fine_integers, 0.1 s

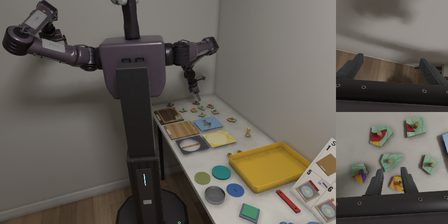R 493 -412 916, 0 -35 -94, -100 1 0, 33. L 334 482 1378, 54 15 -83, 37 -92 8, 110. Base. Camera -1051 -100 1668, 87 -4 -48, -7 -100 -4
49321,-41217,91647,20188,-20332,3674,3347,33443,48159,137762,-29075,-5995,-9018,11000,0,0,0

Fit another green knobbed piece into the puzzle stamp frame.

49536,-41664,89995,20189,-20332,3673,3347,33470,48141,137765,-29087,-6002,-9013,11000,-8,-17,0
